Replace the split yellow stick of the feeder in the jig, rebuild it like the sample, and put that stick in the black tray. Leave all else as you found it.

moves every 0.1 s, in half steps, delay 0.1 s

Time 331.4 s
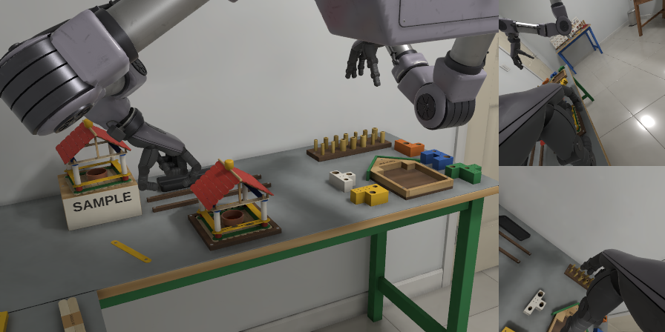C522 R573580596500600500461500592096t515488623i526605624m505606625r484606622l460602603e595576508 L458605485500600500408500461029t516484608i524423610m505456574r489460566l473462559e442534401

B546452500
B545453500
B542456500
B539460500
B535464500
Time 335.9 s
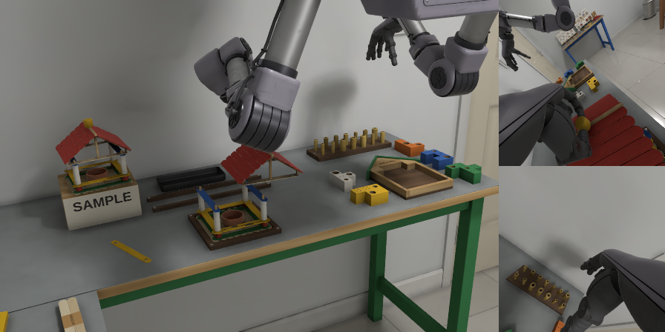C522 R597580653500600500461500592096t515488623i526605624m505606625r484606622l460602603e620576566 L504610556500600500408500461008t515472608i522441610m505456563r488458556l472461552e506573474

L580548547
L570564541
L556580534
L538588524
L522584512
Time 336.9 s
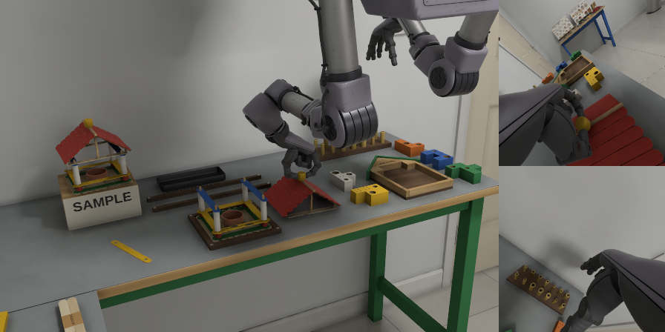C522 R597580653500600500461500592096t515488623i526605624m505606625r484606622l460602603e620576566 L528641570500600500408500461009t515472608i522441610m505455563r488458556l472460551e545580497

hold
Lt501494498i499506497
Lt501498499i500502499
Lt500501500i500499500
hold
Lt500501500i500499500
L500502500t500501500i500499500
Lt500503500i500497500
L500500500t501507500i501492500m500501503r500501503l500501502
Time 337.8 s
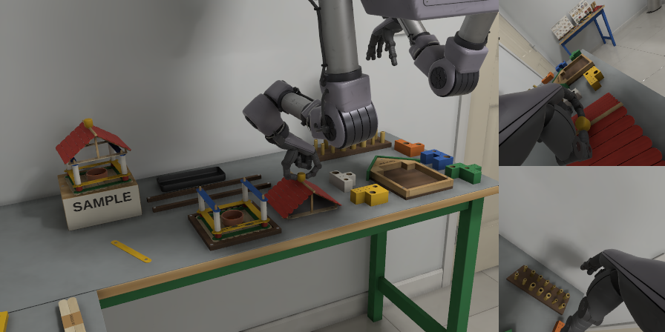C522 R597580653500600500461500592096t515488623i526605624m505606625r484606622l460602603e620576566 L528642570500600500408500461012t515474609i522439610m505455563r488458556l472460551e545580497

Lt501505500i501492500m500501507r500502506l500501504
Lt500501500m500502507r500502506l500501504
L500496500t500498500m500500506r500501506l500501505
L500480500m500500505r500500504l500501504
L500464500r500500503l500501503
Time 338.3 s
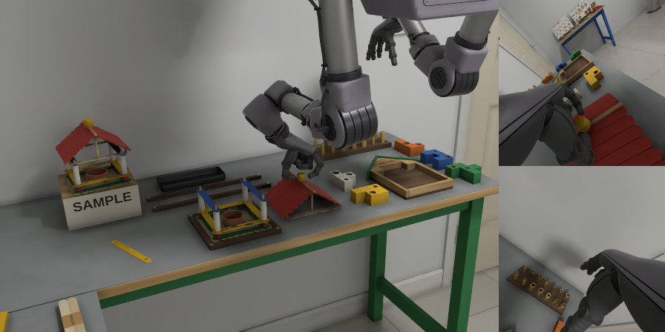C522 R597580653500600500461500592096t515488623i526605624m505606625r484606622l460602603e620576566 L528641570500600500408500461019t515478609i523431610m505457571r489460563l473462556e545580497

L496456498t500499500l500500502
L489454493l500500501
L467466481500498500500
L441478466500494500500
L422488454500492500500
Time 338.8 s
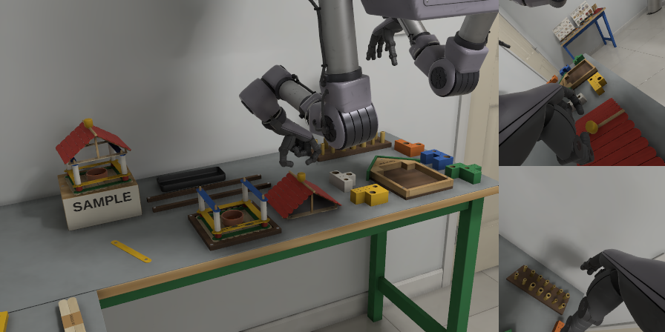C522 R598580653500600500461500592096t515488623i526605624m505606625r484606622l460602603e620576566 L525631568500600500408500460018t516477609i523431610m505457574r489460566l473462559e543580494

L411492447500492500500
L408496446500492500500
L405500446500492500500
L407502445499492498500
L406504443500492500500
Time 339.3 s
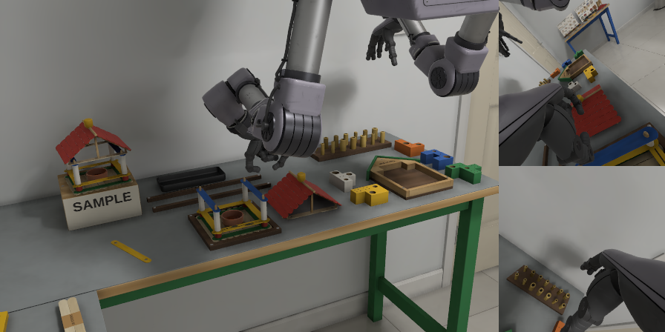C522 R597580653500600500461500592096t515488623i526605624m505606625r484606622l460602603e620576566 L501629555499600500411499454018t516477609i523430610m505457574r489460566l473462559e512575474

L406508443500492500500
L408510446502492499500
L413514450502492499500
L425518455500494500500
L451526469500496500500
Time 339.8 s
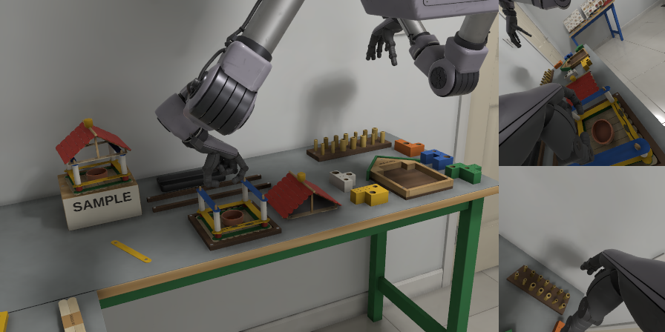C522 R597580653500600500461500592096t515488623i526605624m505606625r484606622l460602603e620576566 L476631540500600500415500447018t516477609i523430610m505457574r489460566l473462559e484555460

L472532482
L490528495
L497520499
L500510500
L502504499
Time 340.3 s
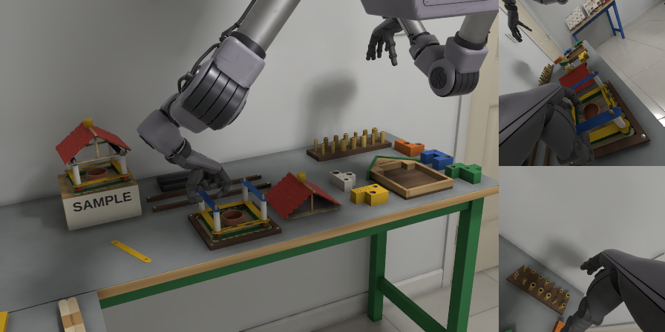C522 R597580653500600500461500592096t515488623i526605624m505606625r484606622l460602603e620576566 L469638535501600500416501445018t516477609i523430610m505457574r489460566l473462559e483555462

hold
hold
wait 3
Lt500497500i500504500
L497502499t500495500i500506500
hold
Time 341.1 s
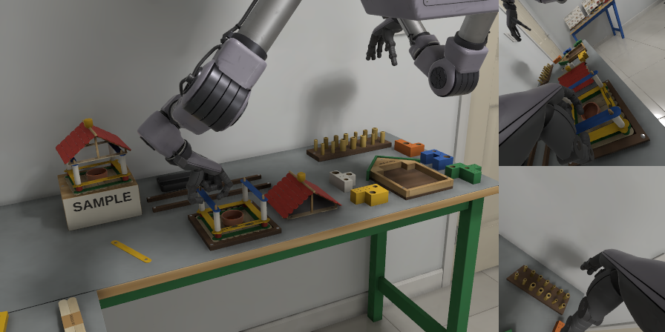C522 R597580653500600500461500592096t515488623i526605624m505606625r484606622l460602603e620576566 L469638535500600500416500445017t516476609i523431610m505457574r489460566l473462559e483555462

Li500506499
Li500506500
Lt500498500i500505500
Lt500497500i500505500
Lt500496500i500506500
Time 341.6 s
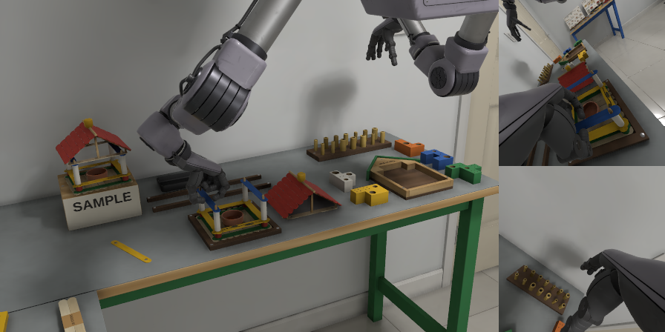C522 R597580653500600500461500592096t515488623i526605624m505606625r484606622l460602603e620576566 L469638535500600500416500445007t516471609i522442610m505457574r489460566l473462559e483556462

Lt500498500i500501500
Lt500498498i500502498
Lt501496498i500504497m500500497r500500497l500500497
hold
Lt501496499i500505498m500500497r500500497
Lm500500497r500500497l500500498
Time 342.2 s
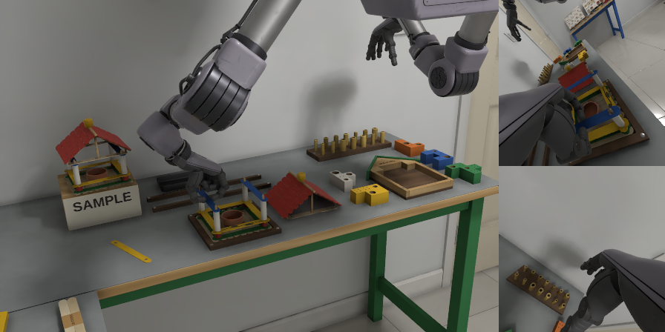C522 R597580653500600500461500592096t515488623i526605624m505606625r484606622l460602603e620576566 L469638535500600500416500445004t516469608i522444609m505457572r489460563l473462557e483555462

L502498499m500500497l500500498
L500482500m500500497r500500497l500500498
L500462500
L499452503m500500497r500499498l500499498
L501454509
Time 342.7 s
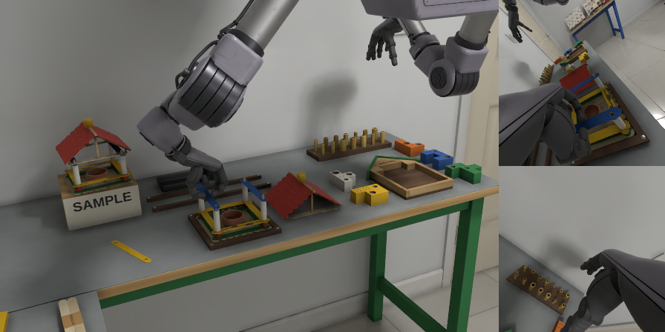C522 R597580653500600500461500592096t515488623i526605624m505606625r484606622l460602603e620576566 L469633535500600500416500445004t516470609i522444610m505457567r489460559l473462554e479550459

L508464535500500500500
L514476564t501495498m500499499r500499499l500499499
L521488591499500503500
L520498605
L521506610
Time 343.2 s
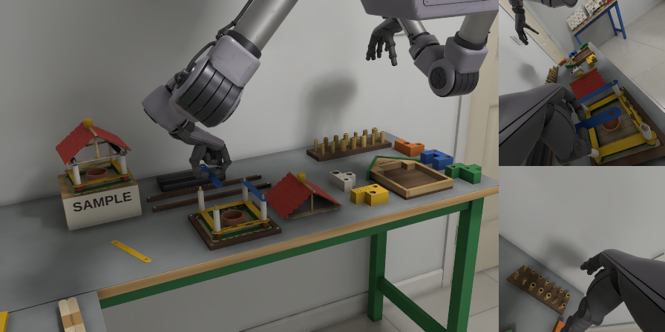C522 R597580653500600500461500592096t515488623i526605624m505606625r484606622l460602603e620576566 L471626547499600500416499446005t516470609i522444610m505456564r488458558l472461552e482557466

L520514612498500501500
L519522608498500504500
L522530608
L522542604499500503500
L518554594
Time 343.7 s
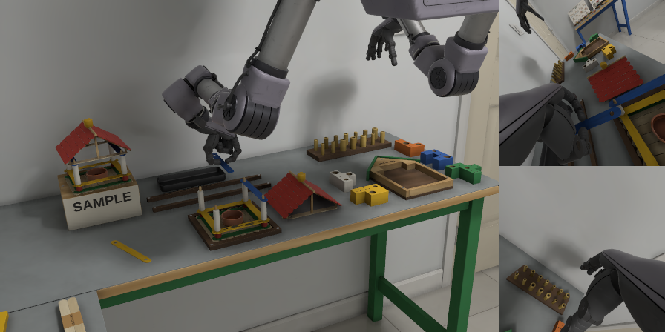C522 R598580653500600500461500592096t515488623i526605624m505606625r484606622l460602603e620576566 L477632580498600499416498445005t516470609i522444610m505456564r488458557l472461552e501574507

L517568577499500503500
L511580556
L506580529
L499572510
L497552499
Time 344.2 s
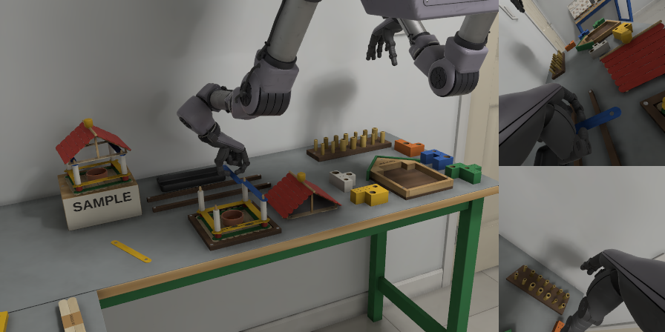C522 R598580653500600500461500592096t515488623i526605624m505606625r484606622l460602603e620576566 L481649595498600498416497446005t516470609i522444610m505456564r488458557l472461552e505570527

L499528498
L499512498
L499504498
hold
hold
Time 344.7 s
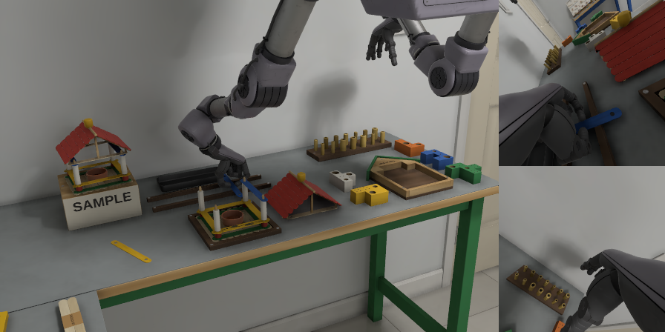C522 R597580653500600500461500592096t515488623i526605624m505606625r484606622l460602603e620576566 L480656595497600498416496446005t516470609i522444610m505456564r488458557l472461552e504568532

L500500500
hold
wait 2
Lt500497499i500502499
Lt500499500i500501500
Lt500501500i500499500
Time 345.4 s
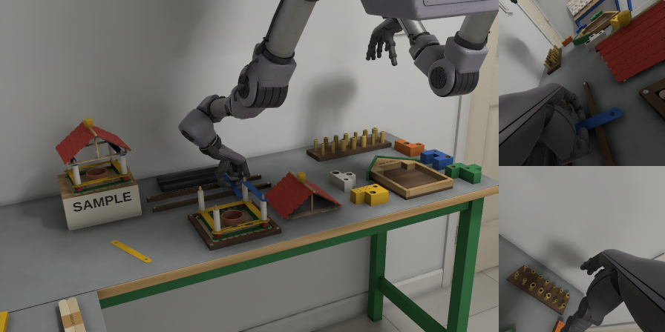C522 R597580653500600500461500592096t515488623i526605624m505606625r484606622l460602603e620576566 L480656595497600498416496445005t516470609i522444610m505456564r488458557l472461552e504568532

hold
Lt500502500i500498500
Lt500502500
Lt500504500i500495500m500500502r500500501l500500501
Lt500507501i501491500m500501505r500501505l500501504
Lt500507500i501490500m500500506r500502506l500501505
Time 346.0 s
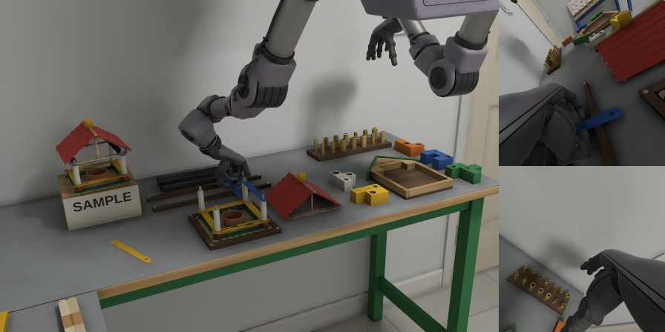C522 R597580653500600500461500592096t515488623i526605624m505606625r484606622l460602603e620576566 L480656595497600498416496445011t515473609i522440610m505456566r488458558l472461553e504568532

Lt500503500m500500506r500501505l500501504
Lt500500499m500500505r500501504l500501503
Ll500501502
L500494500t500499500i500499500l500500502
L501476497l500500501
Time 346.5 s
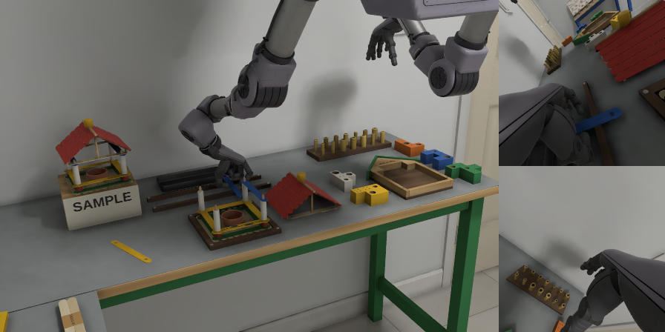C522 R597580653500600500461500592096t515488623i526605624m505606625r484606622l460602603e620576566 L480656595497600498416496445019t515477608i523431610m505457574r489460566l473463559e504568532

L503456489
L508436471
L515428451
L524432429
L529446414501500497500
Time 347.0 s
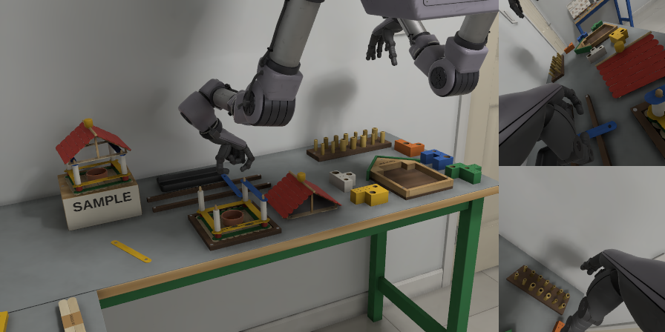C522 R597580653500600500461500592096t515488623i526605624m505606625r484606622l460602603e620576566 L482641588496600498416496445019t515477609i523430610m505457574r489460566l473462559e506574517

L532458403
L532470400500500496500
L535480396
L534490399500500496500
L530500404502500496500
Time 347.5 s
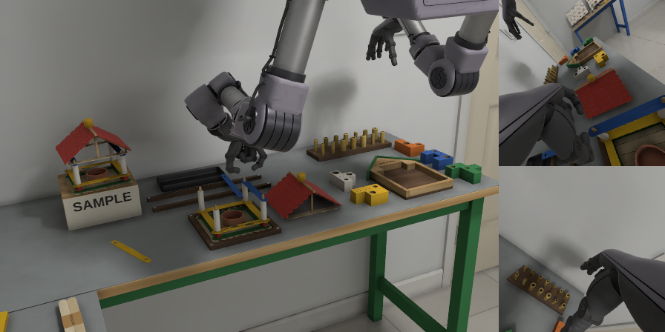C522 R597580653500600500461500592096t515488623i526605624m505606625r484606622l460602603e620576566 L492632559498600499416498445019t515477609i523430610m505457574r489460566l473462559e507574478

L527512418
L517524447501500497500
L510530475
L504526491
L501518497
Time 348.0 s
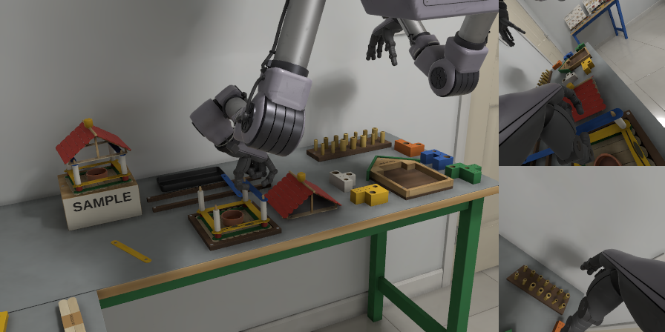C522 R597580653500600500461500592096t515488623i526605624m505606625r484606622l460602603e620576566 L497637547500600500416500445019t515477609i523430610m505457574r489460566l473462559e507570465

L498508501
hold
hold
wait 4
Lt500497500i500503500
Lt500495500i500505500
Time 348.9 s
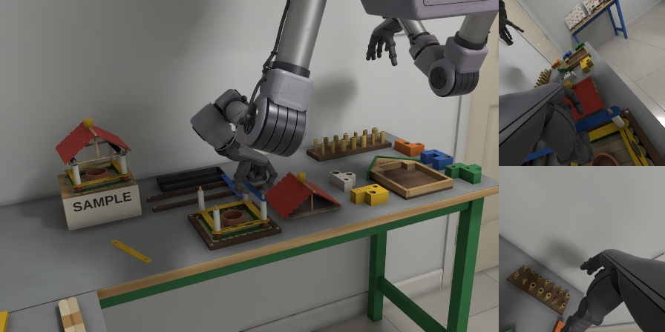C522 R597580653500600500461500592096t515488623i526605624m505606625r484606622l460602603e620576566 L497638547500600500416500445018t515477609i523430610m505457574r489460566l473462559e508570466

L500502500i500505500
Li500505500
Li500505500
Lt500499500i500505500
Lt500497500i500505500
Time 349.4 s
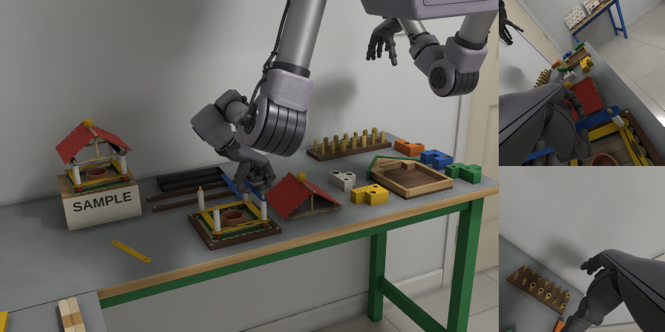C522 R597580653500600500461500592096t515488623i526605624m505606625r484606622l460602603e620576566 L497639547500600500416500445009t516472609i522439610m505457574r489460566l473462559e508570466

Lt500496500i500505500
Lt500496500i500505500
Lt500500499i500501499
Lt501497498i500503498m500500499r500499499l500500499
Li500504497m500500497r500500497l500500497
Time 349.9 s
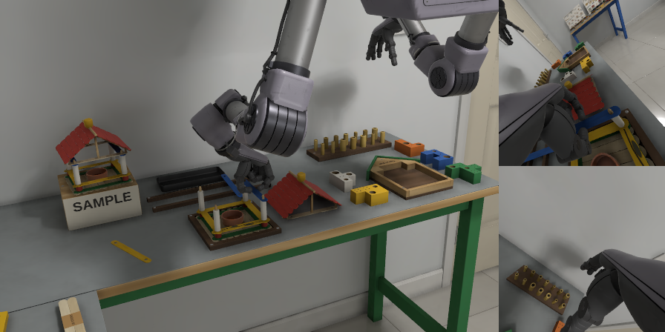C522 R597580653500600500461500592096t515488623i526605624m505606625r484606622l460602603e620576566 L497638547500600500416500445005t515470609i522443610m505457574r489460566l473462559e508570466

Lt501495498i500505498
Lt500495499m500500497r500500497l500500498
Lm500500497r500500497l500500498
Lm500500497r500500497l500500498
hold
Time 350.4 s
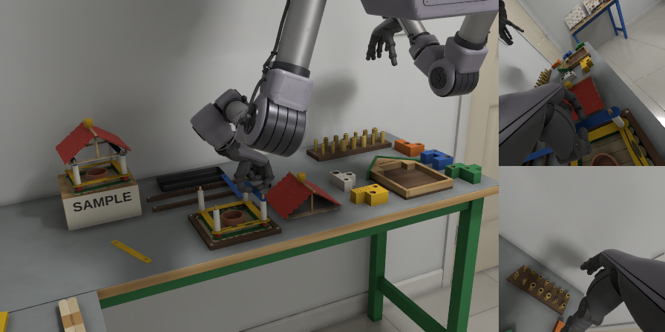C522 R597580653500600500461500592096t515488623i526605624m505606625r484606622l460602603e620576566 L497638547500600500416500445004t516469608i522444609m505456569r489460561l473462556e508570466

Lm500500497r500499498l500499498
hold
hold
Lm500499498r500499499l500499499
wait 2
L500484500
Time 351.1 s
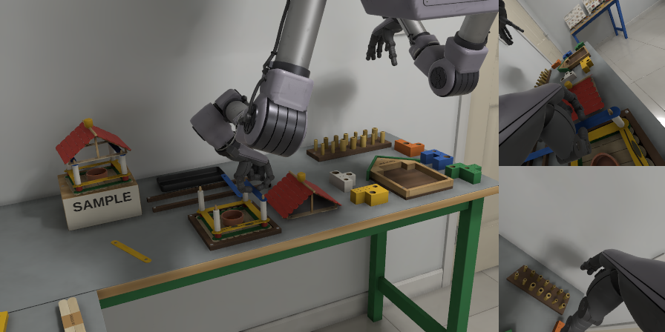C522 R597580653500600500461500592096t515488623i526605624m505606625r484606622l460602603e620576566 L497638547500600500416500445005t516469608i522444610m505456564r488458558l472461553e508570466

L500466500
L500456500
L502456503
L504468521
L504484545
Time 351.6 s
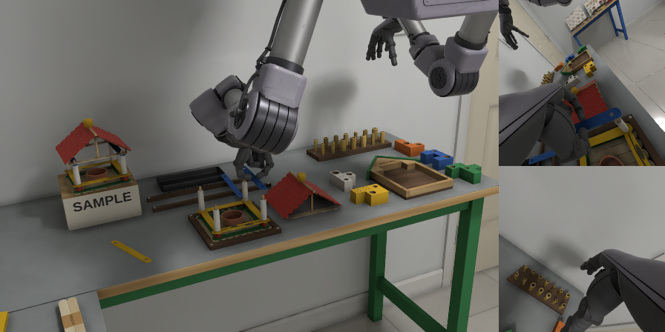C522 R597580653500600500461500592096t515488623i526605624m505606625r484606622l460602603e620576566 L497629547499600500416500445005t515469609i522444610m505455564r488458558l472461553e504568463

L506502571498500501500
L509512591
L511520599
L511524601499500503500
L511526601
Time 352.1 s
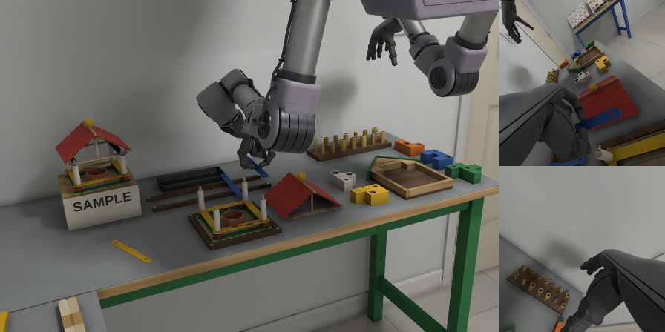C522 R597580653500600500461500592096t515488623i526605624m505606625r484606622l460602603e620576566 L499631569499600499416499445005t515469609i522444609m505455564r488458558l472461553e514577485

L513528600499500503500
L510532600499500503500
L510534597499500503500
L511536590
L510538581499498503500
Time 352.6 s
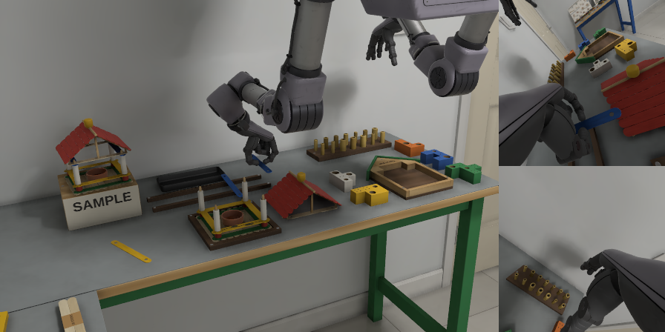C522 R597580653500600500461500592096t515488623i526605624m505606625r484606622l460602603e620576566 L502640595498600498416497445005t515469609i522444609m505455564r488458558l472461553e521578516

L505540558
L504544533501500502500
L499550510
L499552503
L500540500
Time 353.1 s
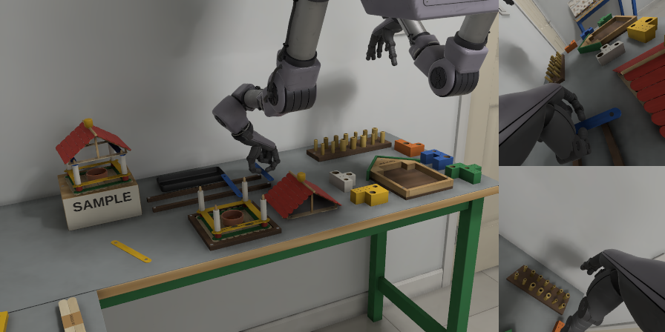C522 R597580653500600500461500592096t515488623i526605624m505606625r484606622l460602603e620576566 L503653607497600497416496445005t515469609i522444609m505455564r488458558l472461553e519571535

L499524498
L499510498
hold
hold
hold
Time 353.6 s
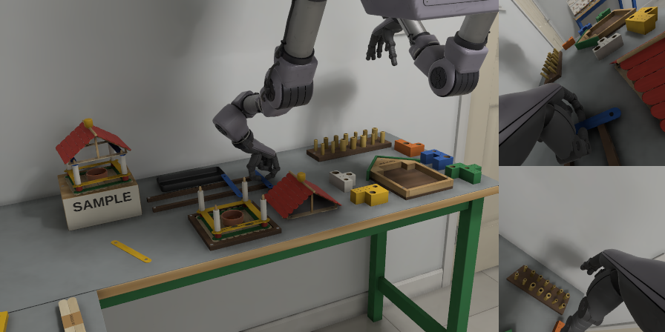C522 R597580653500600500461500592096t515488623i526605624m505606625r484606622l460602603e620576566 L503657606497600498417496445005t515469609i522444610m505455564r488458558l472461553e518570536

Lt501497498i500502499
Lt501500500i500501500
Lt500501500i500499500
Lt500501500
Lt500502500i500498500
Lt500502500i500496500m500500502r500500501l500500501
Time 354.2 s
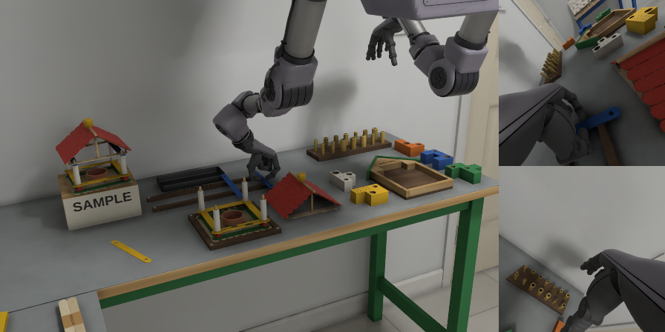C522 R597580653500600500461500592096t515488623i526605624m505606625r484606622l460602603e620576566 L503657606497600498417496445006t515470609i522443610m505455564r488458558l472461553e518570536

Lt500504500i501492500m500501505r500501504l500501504
Lt500505500i501491500m500500506r500501505l500501504
Lt500503500m500500506r500501505l500501504
Lt500500499m500500505r500501504l500501503
L500490500t500499500
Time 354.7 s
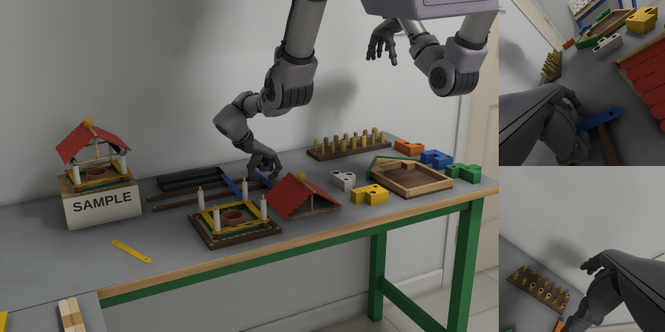C522 R597580653500600500461500592096t515488623i526605624m505606625r484606622l460602603e620576566 L503657606497600498417496445016t515475609i523433610m505456571r489459563l473462557e518570536

L499470498r500500502
L495452484l500500501
L489440462500502500500
L480442437500504500500
L473448418499506498500
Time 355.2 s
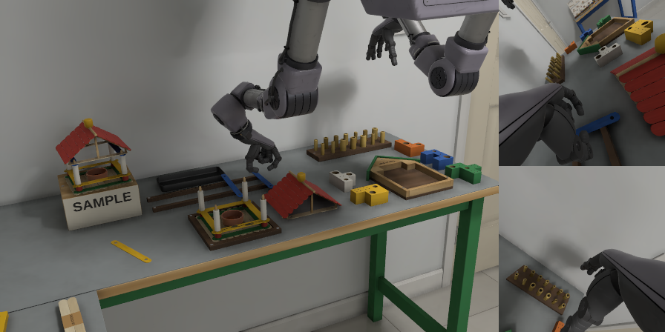C522 R598580653500600500461500592096t515488623i526605624m505606625r484606622l460602603e620576566 L501647603496600498416496446015t515474609i523433610m505456574r489460566l473462559e520574528

L467454405499506498500
L464460400501506497500
L464468395501506497500
L463474394498506497500
L464478395498508497500
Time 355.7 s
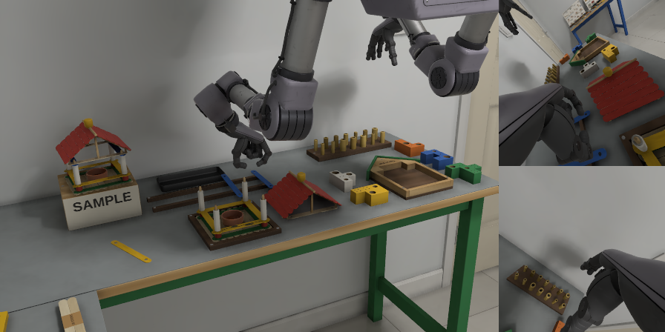C522 R597580653500600500461500592096t515488623i526605624m505606625r484606622l460602603e620576566 L493635578497600499414497450015t515474609i523433610m505456574r489460566l473462559e513578501

L464480395501508497500
L463482394501506497500
L464486395501506497500
L463488394501506497500
L463490394499506498500
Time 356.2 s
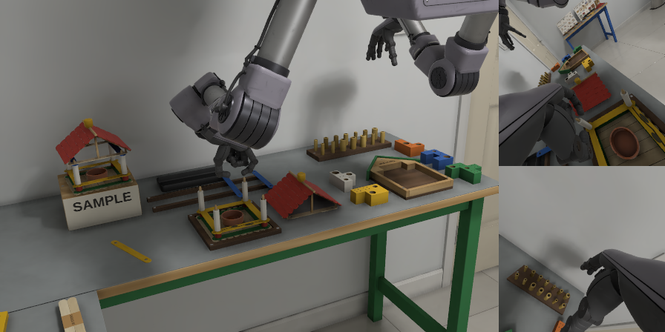C522 R598580653500600500461500592096t515488623i526605624m505606625r484606622l460602603e620576566 L484630550498600500411498455015t515474609i523433610m505456574r489460566l473462559e494567471

L466496399499506498500
L469502411501506497500
L475512429502506499500
L485524457
L496540482
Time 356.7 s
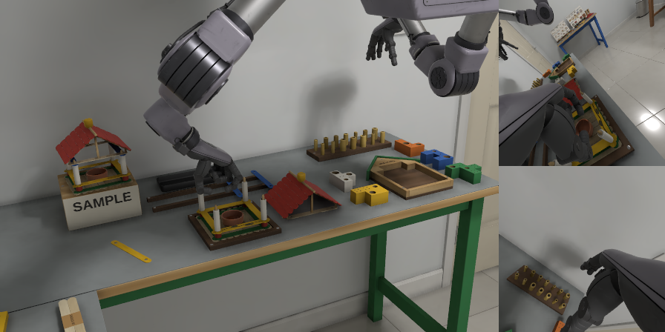C522 R597580653500600500461500592096t515488623i526605624m505606625r484606622l460602603e620576566 L475630525499600500408499461015t515474609i523433610m505456574r489460566l473462559e476542453

L498556497
L500552500
L503536501
L500520500
hold
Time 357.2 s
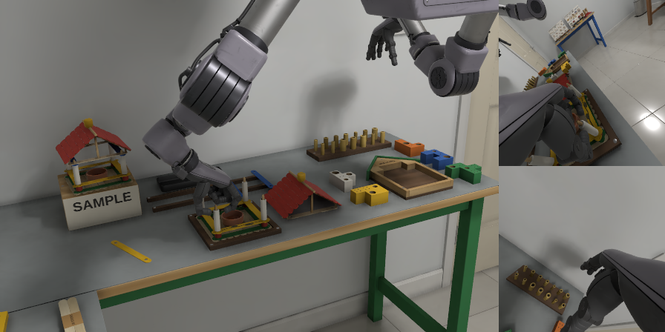C522 R598580653500600500461500592096t515488623i526605624m505606625r484606622l460602603e620576566 L474641523500600500408500461015t515474609i523433610m505456574r489460566l473462559e484552456

hold
hold
Lt500497500i499504500
Lt500495500i499505500
Li499505500
Li499505500
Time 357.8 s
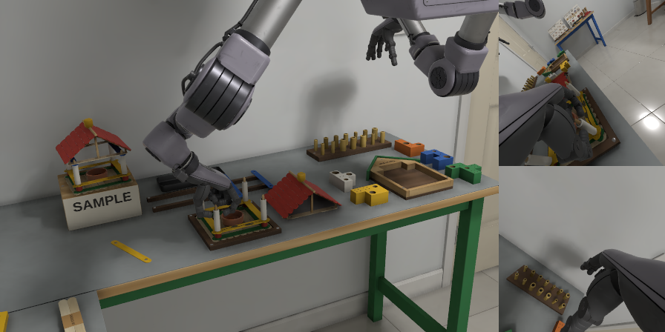C522 R597580653500600500461500592096t515488623i526605624m505606625r484606622l460602603e620576566 L474642523499600500408500461011t515472609i522436610m505456574r489460566l473462559e485553456

Li499505500
Lt500498500i499505500
Lt500497500i499505500
Lt500496500i499505500
Lt500500499i500501499
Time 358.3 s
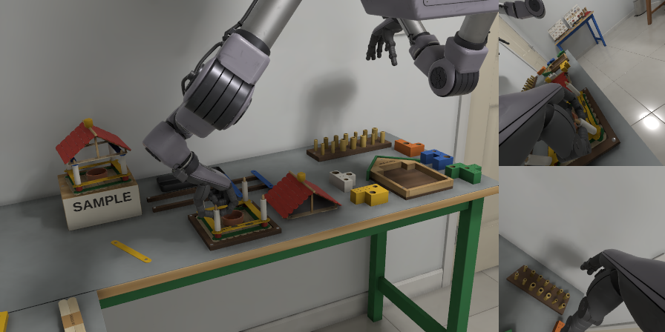C522 R597580653500600500461500592096t515488623i526605624m505606625r484606622l460602603e620576566 L474642523499600500408500461003t515468609i522444610m505456574r489460566l473462559e485553456

Lt501499498i500502498m500500499r500500498l500500499
Lt501497498i500503498m500500497r500500497l500500498
Lr500500497l500500497
Lm500500497
hold
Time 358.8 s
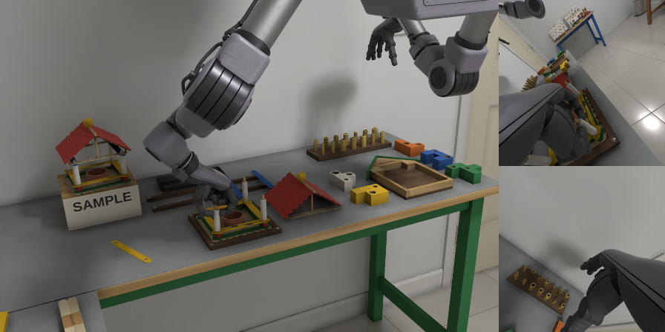C522 R597580653500600500461500592096t515488623i526605624m505606625r484606622l460602603e620576566 L474642523499600500408500461003t516468608i522445610m505456571r489460563l473462557e485553456

hold
L500478500
L499454498r500499499l500499499
L497432499
L498420501
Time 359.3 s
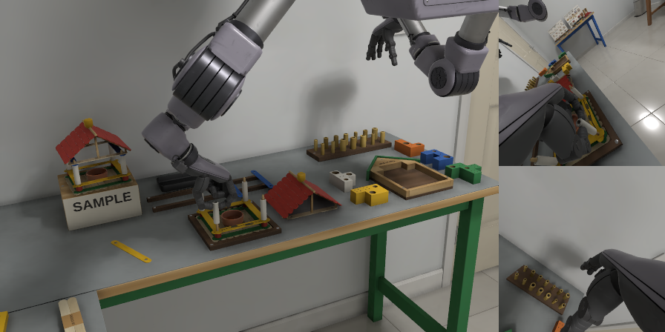C522 R597580653500600500461500592096t515488623i526605624m505606625r484606622l460602603e620576566 L474635523499600500408499461003t516468608i522445610m505456570r489459562l473462556e481548454

L499426498
L495444496
L481480488
L466512479
L447544467
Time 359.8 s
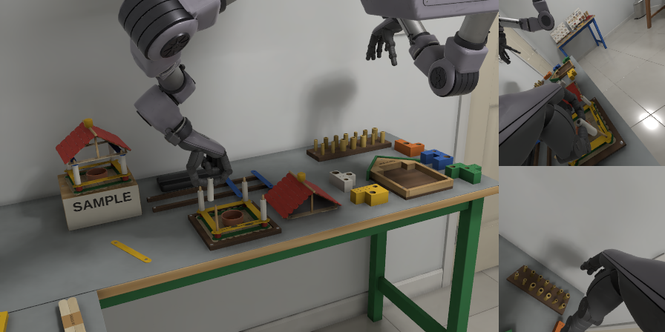C522 R597580653500600500461500592096t515488623i526605624m505606625r484606622l460602603e620576566 L471622521499600500408499461003t516468608i522445610m505456570r489459562l473461555e464523454

L436566462
L434578461
L436584462
L453576470
L467568478498500501500
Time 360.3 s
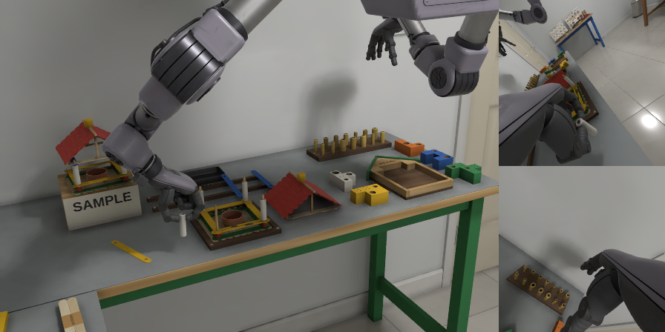C522 R597580653500600500461500592096t515488623i526605624m505606625r484606622l460602603e620576566 L455641511500600501408501461002t516468608i522445610m505456570r489459562l473461555e474542457

L481548488
L493528497
L499512498
L500504500
hold
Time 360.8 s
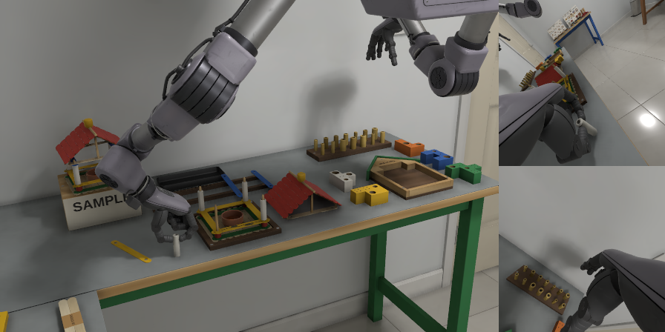C522 R597580653500600500461500592096t515488623i526605624m505606625r484606622l460602603e620576566 L452650509500600500408500461002t516468608i522445610m505456570r489459562l473461555e478553465

hold
Lt500499500i500502499
Lt501500500i500501500
Lt500501500i500499500
hold
Lt500501500i500498500
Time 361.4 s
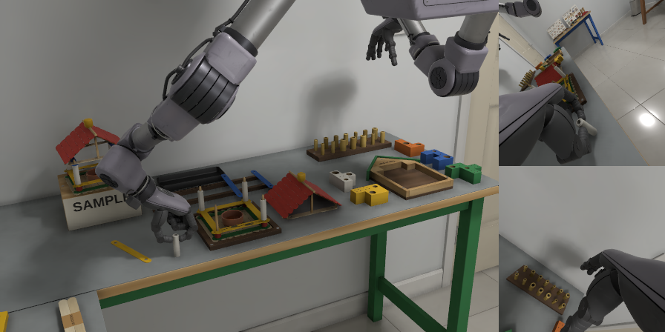C522 R597580653500600500461500592096t515488623i526605624m505606625r484606622l460602603e620576566 L452650509500600500408500461004t516469609i522444610m505456570r489459562l473461555e478553465

Lt500502500
Lt500505500i501495500
Lt500507500i501490500m500500502r500501502l500501502
Lt500505500m500500503r500501503l500501503
Lt500501500m500500504r500501503
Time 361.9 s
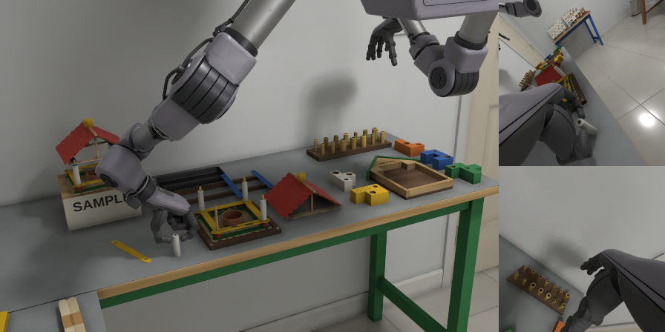C522 R597580653500600500461500592096t515488623i526605624m505606625r484606622l460602603e620576566 L452650509500600500408500461012t516474608i522438610m505456570r489459562l473462556e478553464

Lt500499500r500500502l500500502
hold
L500490500r500500501
L500470500
L500452500
